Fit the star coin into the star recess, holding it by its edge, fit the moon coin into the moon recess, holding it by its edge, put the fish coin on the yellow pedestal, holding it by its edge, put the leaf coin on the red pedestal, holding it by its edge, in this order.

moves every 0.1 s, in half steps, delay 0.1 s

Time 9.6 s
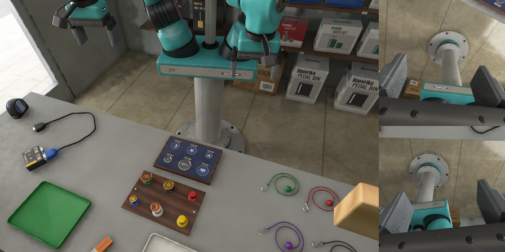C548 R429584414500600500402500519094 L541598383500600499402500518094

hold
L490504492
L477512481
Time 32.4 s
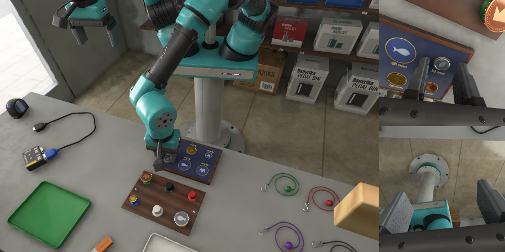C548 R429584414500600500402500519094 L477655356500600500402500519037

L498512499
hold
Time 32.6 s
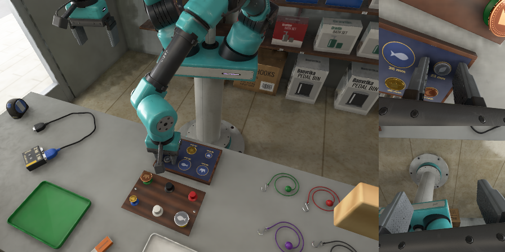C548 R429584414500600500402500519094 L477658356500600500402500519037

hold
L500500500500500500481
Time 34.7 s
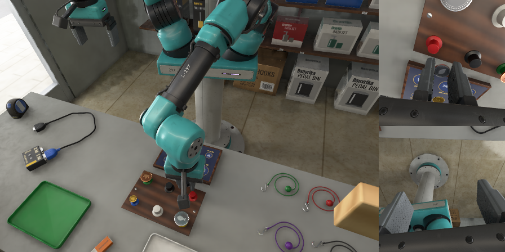C548 R429584414500600500402500519094 L495648327500600500402500519022

L507506488
hold
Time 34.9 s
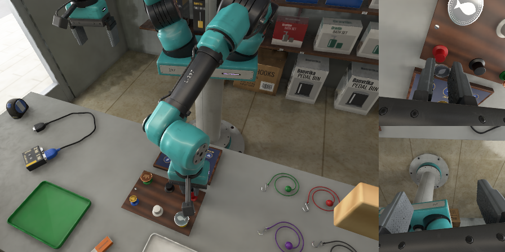C548 R429584414500600500402500519094 L496649324500600500402500519022

hold
hold
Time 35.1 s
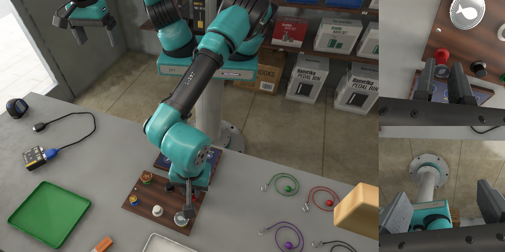C548 R429584414500600500402500519094 L497650324500600500402500519022

L500516500
L500528500
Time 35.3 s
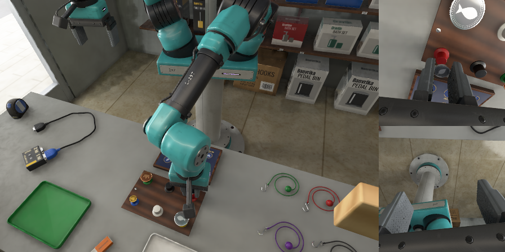C548 R429584414500600500402500519094 L497650324500600500402500519022

L500526500
L500512500
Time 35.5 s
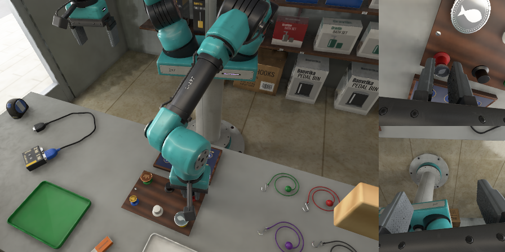C548 R429584414500600500402500519094 L497654324500600500402500519022

hold
L500502500500500500511
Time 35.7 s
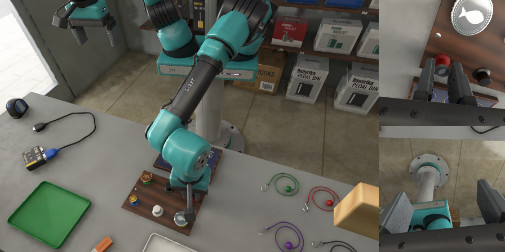C548 R429584414500600500402500519094 L497655324500600500402500519022

L500500500
hold
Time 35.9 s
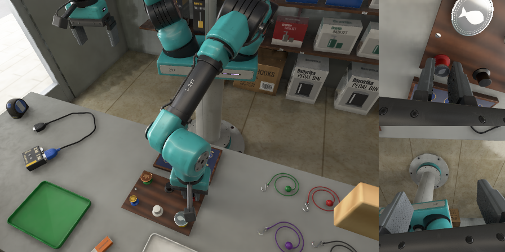C548 R429584414500600500402500519094 L497655324500600500402500519026

hold
hold
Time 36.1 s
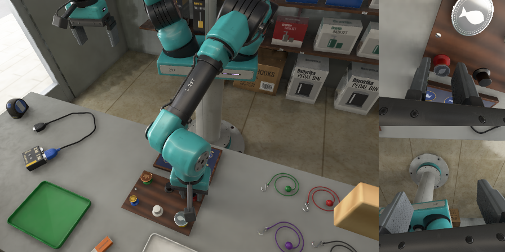C548 R429584414500600500402500519094 L497655324500600500402500519033

hold
L500486500
L501468503500500500527
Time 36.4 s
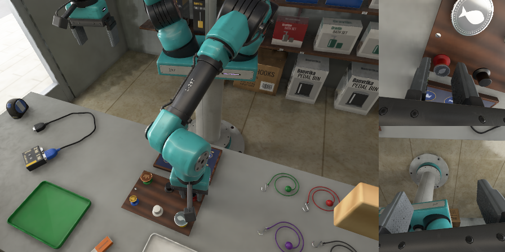C548 R429584414500600500402500519094 L497654324500600500402500519033

L503450510
L504442518
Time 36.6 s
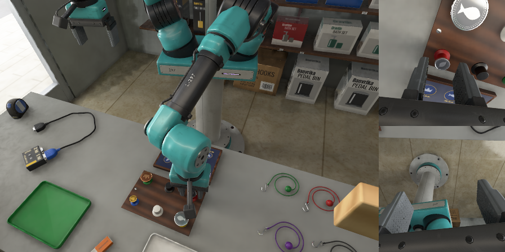C548 R429584414500600500402500519094 L497650324500600500402500519043

L506436530
L508440541
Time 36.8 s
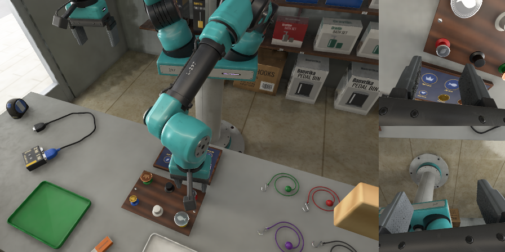C548 R429584414500600500402500519094 L497643327500600500402500519060

L508452546
L509464544
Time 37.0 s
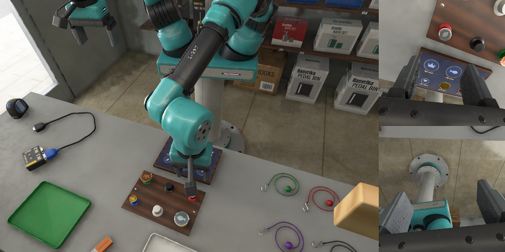C548 R429584414500600500402500519094 L498637332500600500402500519060

L509478533
L505486521
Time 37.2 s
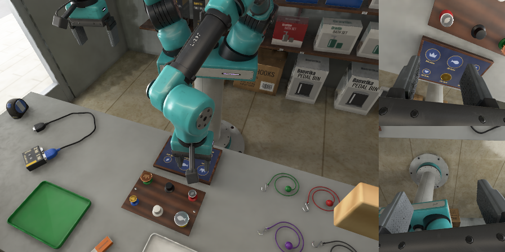C548 R429584414500600500402500519094 L499633336500600500402500519060

L502494511
hold
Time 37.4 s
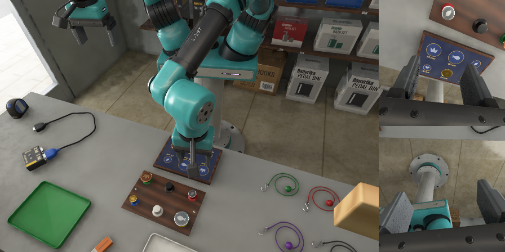C548 R429584414500600500402500519094 L500632338500600500402500519060

hold
hold
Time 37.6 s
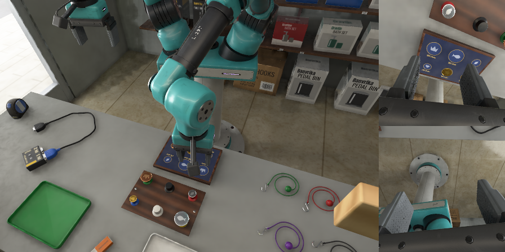C548 R429584414500600500402500519094 L500632339500600500402500519060

hold
hold
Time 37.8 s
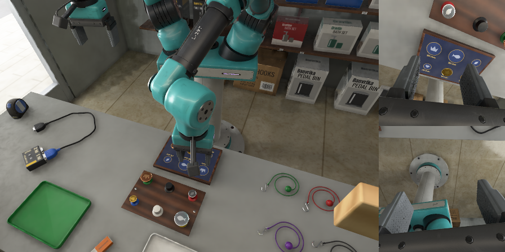C548 R429584414500600500402500519094 L500632339500600500402500519060

hold
hold
